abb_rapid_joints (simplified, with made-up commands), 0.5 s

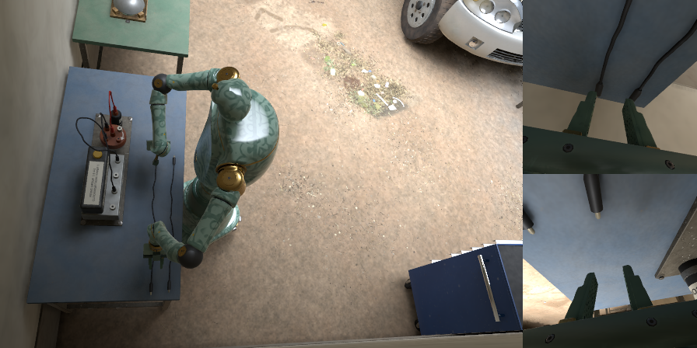R joints 70 12 -121 96 -157 113 144, 326 -153 84, 9 -54 -84, 99 13 2, 35. L joints 72 64 -125 106 69 -88 5, 296 474 86, -2 54 -84, -100 -3 0, 36. Torso joints 469. Base. Camera 321 820 1924, -26 -40 -88, -96 5 26
T_ROB_R: MoveAbsJ [70.1,12.2,-121.4,95.8,-157.3,113.0,144.0], v10, fine, tool0;
T_ROB_R: g_MoveTo 35.5;
T_ROB_L: MoveAbsJ [72.3,63.6,-124.8,105.8,68.6,-87.9,4.7], v10, fine, tool0;
T_ROB_L: g_MoveTo 36.5;
Set_torso [468.6];
Set_base [0.0,0.0,0.0];

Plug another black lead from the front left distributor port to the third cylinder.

T_ROB_R: MoveAbsJ [70.1,12.5,-121.4,95.9,-157.4,112.9,144.1], v150, fine, tool0;
T_ROB_L: MoveAbsJ [72.4,63.5,-124.8,106.1,68.8,-88.3,5.1], v150, fine, tool0;
Set_base [-3.4,71.8,0.1];
